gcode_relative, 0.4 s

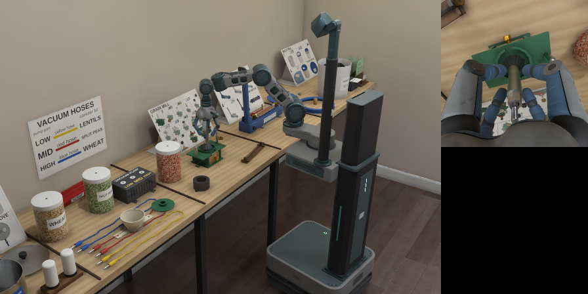R 540 377 170, 1 1 -100, 81 59 1, 46, tips 0 -32 158, 32 0 158, 0 33 157, -33 0 157. Base. Camera -1193 2016 1280, 63 -63 -45, -71 -70 -1

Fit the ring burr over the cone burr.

G91 G1 X-14.7 Y0.3 Z83.3 A0.1 B0.6 C4.5 S103.5
M100 (thumb) 0.0 -34.2 0.0
M100 (index) 33.6 0.0 0.1
M100 (middle) 0.0 32.5 1.1
M100 (ring) -32.8 0.0 1.2
